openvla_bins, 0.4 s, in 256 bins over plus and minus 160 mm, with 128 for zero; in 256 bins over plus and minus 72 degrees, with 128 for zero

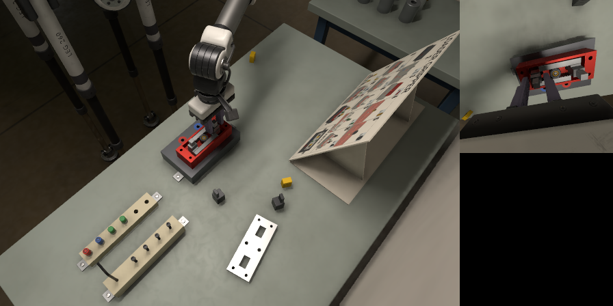R -41 -76 886, 2 50 87, -68 64 -36, 29. Base. Camera 823, -2 -50 -87

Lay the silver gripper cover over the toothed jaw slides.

130 123 105 128 125 123 161 128 128 128
